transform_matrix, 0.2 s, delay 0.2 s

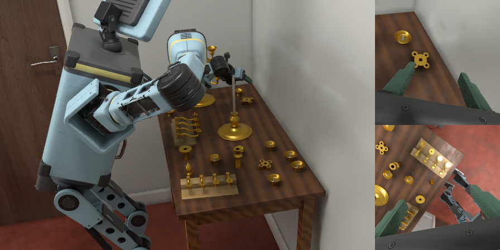R 338 -149 383, 0 0 -100, -70 -71 0, 110. L 654 409 160, 60 47 -65, 73 -65 21, 76. Base. Camera 179 -1474 1055, 9 86 -50, 99 -15 -8
right matrix: 0.710 -0.704 0.004 0.338 -0.704 -0.710 0.000 -0.149 0.003 -0.002 -1.000 0.383; gripper: 0.110
left matrix: 0.320 0.733 0.600 0.654 0.601 -0.647 0.469 0.409 0.732 0.211 -0.648 0.160; gripper: 0.076
base: 0.000 0.000 0.000

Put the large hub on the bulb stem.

right matrix: 0.710 -0.704 0.003 0.338 -0.704 -0.710 0.000 -0.149 0.002 -0.002 -1.000 0.383
left matrix: 0.323 0.882 0.344 0.667 0.630 -0.472 0.617 0.431 0.706 0.018 -0.708 0.065
